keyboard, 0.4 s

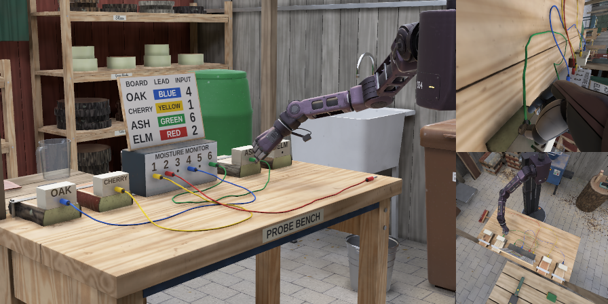R 104 416 2054, -38 72 58, -63 26 -73, 13, tips 13 22 105, 13 57 105, 5 37 60, -9 34 54, -18 33 48. Base. Camera 478, 0 19 98, 100 0 0

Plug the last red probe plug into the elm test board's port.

> d22 r26 s21 e3 j1 z3 thumb 0 1 0 index 0 -3 0 middle 1 -1 1 ring 0 1 1 little 0 0 2
